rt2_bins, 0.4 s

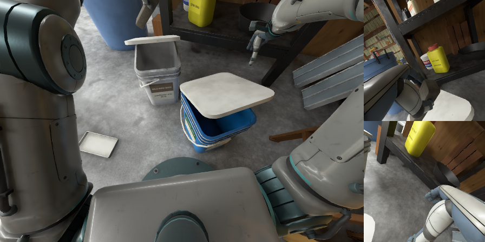R 606 -394 448, 0 1 -100, 94 -33 0, 93, tips 15 -10 122, 21 103 119, 4 105 123, -13 105 119, -28 101 98. L 752 28 611, 25 -35 -90, -92 21 -34, 34, tips 15 -23 122, 21 -72 123, 5 -72 124, -12 -67 119, -28 -66 108. Camera 114 -8 798, 47 -6 -88, -13 -99 0

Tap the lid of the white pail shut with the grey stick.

0 128 128 128 128 128 128 0 128 128 128 128 128 128 128 128 128 128 128 128 128 128 128 108 129 84 130 129 128 203 128 128 128 128 128 128 128 128 128 128 128 128 128 128 128
